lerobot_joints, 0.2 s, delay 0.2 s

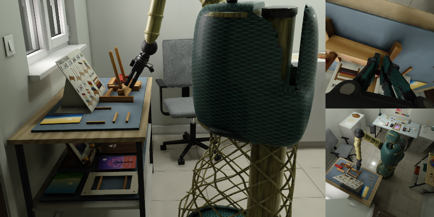R joints 145 7 -1 133 -28 17 2, 645 -219 886, 47 17 -86, -36 93 -1, 12. Torso joints 594. Base. Camera -242 1325 1347, 39 -86 -33, -92 -40 -2
{"j1.pos": 145.4, "j2.pos": 7.2, "j3.pos": -1.3, "j4.pos": 132.5, "j5.pos": -28.1, "j6.pos": 16.7, "j7.pos": 1.6, "grip.pos": 10, "t1.pos": 593.8, "forward.pos": 0.0, "left.pos": 0.0, "turn_left.pos": 0.0}

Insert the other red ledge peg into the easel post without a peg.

{"j1.pos": 144.8, "j2.pos": 7.1, "j3.pos": -0.9, "j4.pos": 131.4, "j5.pos": -27.9, "j6.pos": 16.1, "j7.pos": 1.8, "grip.pos": 0, "t1.pos": 593.8, "forward.pos": 0.0, "left.pos": 0.0, "turn_left.pos": 0.0}
